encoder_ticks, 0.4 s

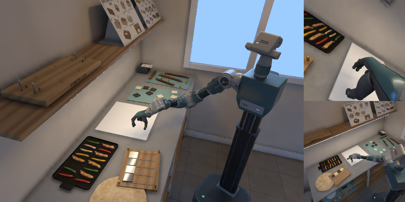R joints 2 42 15 100 8 -86 62, 463 -532 86, 10 -2 -100, 34 -94 5, 62, tips 15 8 124, 24 86 125, 6 86 125, -10 40 66, -21 39 59. Torso joints 795. Base. Camera 1265 270 1009, -64 -56 -53, -67 74 3
2069,2522,2216,3185,2140,1064,2756,62,15,8,124,24,86,125,6,86,125,-10,40,66,-21,39,59,795,0,0,2048

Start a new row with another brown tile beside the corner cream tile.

1909,2535,2391,3213,2192,1086,2725,63,15,8,124,23,86,125,6,86,125,-10,40,65,-21,39,59,795,0,0,2048
